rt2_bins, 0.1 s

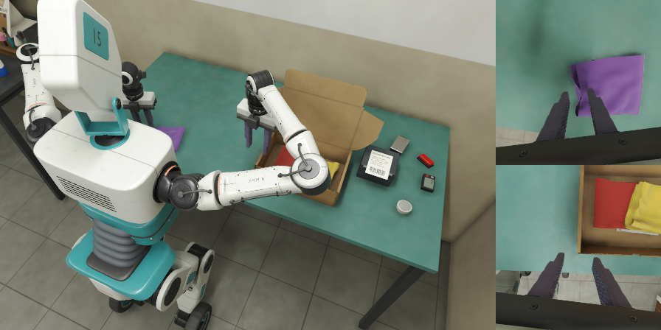R 357 -302 173, 0 0 -100, -10 -100 0, 52. L 370 176 53, 1 -3 -100, 36 -93 3, 33. Base. Camera -360 -579 1018, 58 25 -77, 40 -91 1

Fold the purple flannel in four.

0 128 128 128 128 128 128 152 128 127 123 126 128 125 189 128 128 128
